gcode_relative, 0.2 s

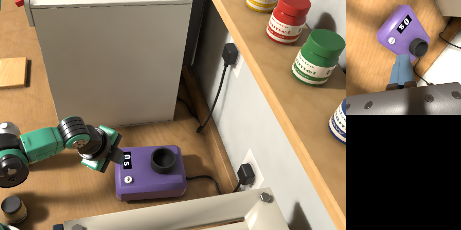R 264 108 183, 40 26 -88, 54 71 45, 0. Camera 230 -271 764, 22 62 -75, 97 -22 10

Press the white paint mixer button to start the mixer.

G91 G1 X11.1 Y5.5 Z-29.7 A-12.6 B-2.2 C12.4 S0.0
